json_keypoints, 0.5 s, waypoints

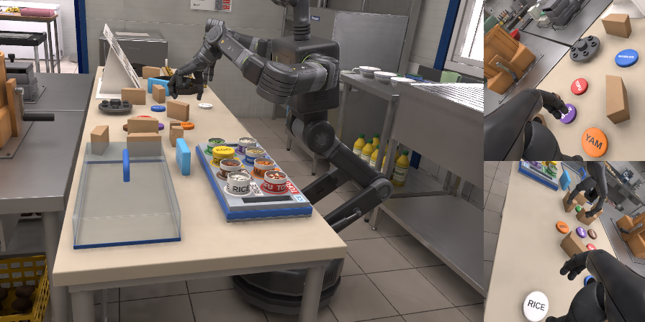R 381 -144 117, 0 0 -100, 53 85 -1, 65, tips 15 7 124, 24 87 126, 6 87 125, -10 40 66, -22 39 60. L 502 121 116, 0 -1 -100, -96 29 0, 65, tips 15 -7 124, 24 -87 125, 6 -87 126, -10 -40 66, -21 -39 59. Base. Camera 724 1528 457, -27 -89 -37, -96 26 8
{"right": {"points": [382.0, -143.4, 237.0, 358.9, -180.0, 117.2, 404.1, -107.8, 116.8], "thumb": [15.5, 6.6, 124.5], "index": [24.0, 86.7, 125.8], "middle": [5.8, 86.8, 125.1], "ring": [-9.9, 40.0, 66.0], "little": [-21.5, 38.7, 59.7]}, "left": {"points": [502.2, 121.6, 235.7, 461.3, 133.2, 115.8, 542.4, 108.2, 115.7], "thumb": [15.3, -6.8, 124.4], "index": [23.6, -86.8, 125.4], "middle": [6.5, -86.7, 125.5], "ring": [-9.8, -40.0, 65.9], "little": [-21.5, -39.3, 59.4]}, "base": [0.0, 0.0, 0.000]}

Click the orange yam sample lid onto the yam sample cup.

{"right": {"points": [381.7, -147.6, 236.9, 358.4, -183.8, 117.0, 404.0, -111.2, 116.9], "thumb": [15.5, 6.0, 124.5], "index": [23.9, 87.6, 125.8], "middle": [5.8, 86.6, 125.0], "ring": [-10.1, 40.0, 66.4], "little": [-21.3, 38.6, 59.7]}, "left": {"points": [501.1, 117.7, 136.6, 460.5, 129.6, 16.6, 541.5, 104.5, 16.6], "thumb": [15.3, -7.1, 124.4], "index": [23.5, -87.0, 125.3], "middle": [6.5, -86.6, 125.6], "ring": [-9.9, -40.0, 65.1], "little": [-21.4, -39.4, 59.5]}, "base": [0.0, -0.3, -0.001]}
